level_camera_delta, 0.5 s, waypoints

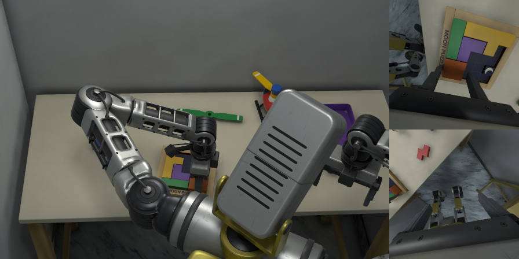R 393 1149 780, 0 100 0, 90 0 -44, 110. L 79 1389 970, 0 100 0, 13 0 99, 59. Base. Camera 1448, 4 77 64, 100 -5 0

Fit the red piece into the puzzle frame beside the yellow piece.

R501500500 L610477513500471500509 B500500500
